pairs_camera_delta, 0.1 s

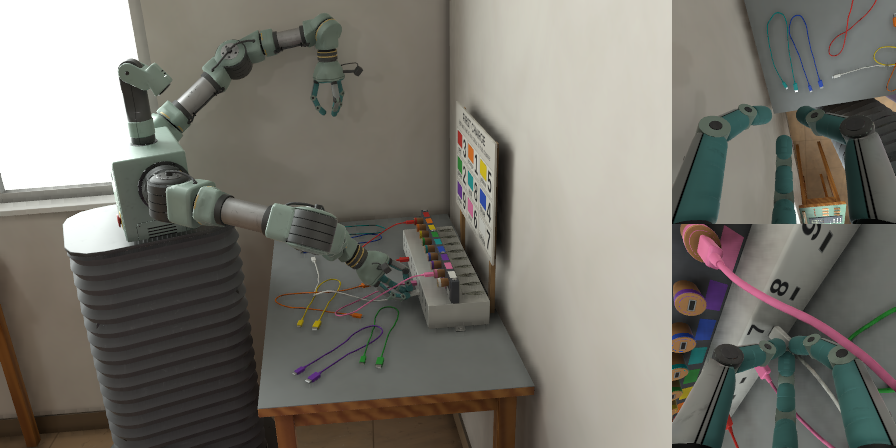R 183 171 1771, 80 53 27, -59 75 29, 5, tips 0 -7 144, 10 8 146, -9 8 146. L -14 -345 2074, 7 92 39, 37 34 -86, 30, tips 0 23 147, 20 -11 147, -20 -11 147. Camera 902, -7 -92 -39

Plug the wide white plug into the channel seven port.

R: position x=+2 y=-2 z=-1 rotation rx=+0.0 ry=+0.4 rz=-0.7 grip=-5 thumb thumb_x=+0 thumb_y=+1 thumb_z=+0 index index_x=-5 index_y=-5 index_z=-3 middle middle_x=+5 middle_y=-6 middle_z=-3 | L: position x=+1 y=+0 z=+1 rotation rx=+0.0 ry=-0.1 rz=+0.1 grip=+1 thumb thumb_x=+0 thumb_y=+0 thumb_z=+0 index index_x=+1 index_y=+0 index_z=+0 middle middle_x=+0 middle_y=+0 middle_z=+0
